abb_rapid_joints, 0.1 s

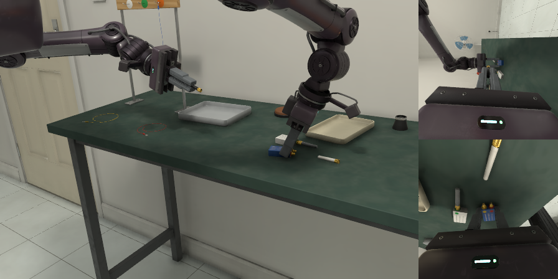R joints 61 60 -81 53 -76 21 160, 460 -443 18, -7 40 -91, -98 -18 0, 29. L joints 44 14 -63 80 -48 14 -59, 430 -207 156, -16 -94 -30, 5 30 -95, 6. Torso joints 767. Camera -334 -766 370, 78 52 -35, 54 -84 -7
T_ROB_R: MoveAbsJ [61.3,59.7,-80.7,53.2,-76.4,20.6,160.4], vmax, fine, tool0;
T_ROB_R: g_MoveTo 29.0;
T_ROB_L: MoveAbsJ [44.0,13.6,-62.6,79.8,-47.9,13.7,-58.7], vmax, fine, tool0;
T_ROB_L: g_MoveTo 6.3;
Set_torso [766.9];

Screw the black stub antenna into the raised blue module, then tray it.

T_ROB_R: MoveAbsJ [62.0,60.4,-80.4,54.2,-77.5,20.4,160.3], vmax, fine, tool0;
T_ROB_R: g_MoveTo 1.2;
T_ROB_L: MoveAbsJ [43.5,13.5,-61.8,79.9,-48.5,13.2,-56.0], vmax, fine, tool0;
T_ROB_L: g_MoveTo 0.0;
